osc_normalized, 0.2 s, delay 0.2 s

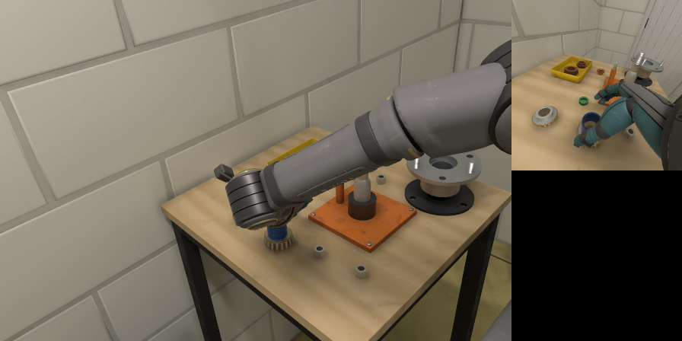R 519 188 58, 57 -7 -82, -12 -99 0, 72, tips 12 -3 105, 20 81 105, 5 82 105. Base. Camera 67 562 504, 69 -52 -51, -65 -75 -12

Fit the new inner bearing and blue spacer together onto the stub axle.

[-0.002, 0.001, -0.001, 0.000, 0.000, 0.000, -0.79, 0.000, 0.000, 0.000, 0.000, 0.000, 0.000, 0.000, 0.000, 0.000, 0.000, 0.000, 0.000]
